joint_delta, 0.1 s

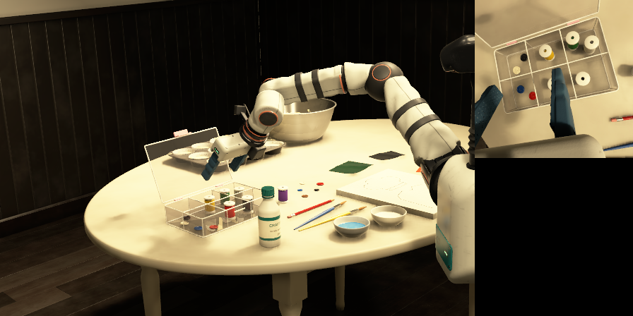R joints -24 136 73 -69 47 47, 522 -470 138, 45 -46 -77, -71 -70 0, 80. Torso joints 527. Camera 435 1200 638, 4 -96 -28, -100 -3 -5

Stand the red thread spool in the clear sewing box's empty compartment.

done
